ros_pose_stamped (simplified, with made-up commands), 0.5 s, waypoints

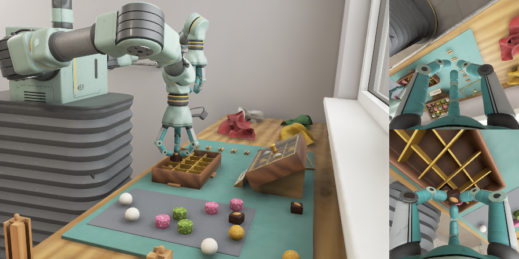R 405 -33 77, 0 0 -100, 24 -97 0, 27, tips 0 -24 133, 18 10 132, -17 10 132. L 363 347 230, 1 0 -100, 8 100 0, 15, tips 0 15 147, 14 -8 147, -13 -8 147. Base. Camera 676 -999 384, -22 95 -22, 97 23 4
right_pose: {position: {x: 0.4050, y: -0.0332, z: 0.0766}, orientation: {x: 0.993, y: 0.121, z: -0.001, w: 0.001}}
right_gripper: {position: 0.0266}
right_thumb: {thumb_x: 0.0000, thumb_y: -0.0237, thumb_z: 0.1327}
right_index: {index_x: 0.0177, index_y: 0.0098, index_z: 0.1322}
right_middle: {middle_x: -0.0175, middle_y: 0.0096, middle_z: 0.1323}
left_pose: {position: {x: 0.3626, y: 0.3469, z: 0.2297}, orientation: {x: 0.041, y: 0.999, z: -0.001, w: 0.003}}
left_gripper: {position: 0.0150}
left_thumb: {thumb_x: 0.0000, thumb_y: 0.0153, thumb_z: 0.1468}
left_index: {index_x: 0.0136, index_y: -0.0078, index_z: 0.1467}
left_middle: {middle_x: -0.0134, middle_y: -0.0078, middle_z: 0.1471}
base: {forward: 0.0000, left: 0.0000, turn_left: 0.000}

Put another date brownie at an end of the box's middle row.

right_pose: {position: {x: 0.4409, y: 0.0870, z: 0.0765}, orientation: {x: 0.948, y: 0.317, z: 0.002, w: -0.003}}
right_gripper: {position: 0.0117}
right_thumb: {thumb_x: 0.0000, thumb_y: -0.0213, thumb_z: 0.1314}
right_index: {index_x: 0.0157, index_y: 0.0086, index_z: 0.1307}
right_middle: {middle_x: -0.0157, middle_y: 0.0074, middle_z: 0.1312}
left_pose: {position: {x: 0.3624, y: 0.3471, z: 0.2296}, orientation: {x: 0.041, y: 0.999, z: -0.001, w: 0.003}}
left_gripper: {position: 0.0152}
left_thumb: {thumb_x: 0.0000, thumb_y: 0.0161, thumb_z: 0.1468}
left_index: {index_x: 0.0128, index_y: -0.0072, index_z: 0.1467}
left_middle: {middle_x: -0.0126, middle_y: -0.0073, middle_z: 0.1471}
base: {forward: 0.0000, left: 0.0001, turn_left: 0.000}
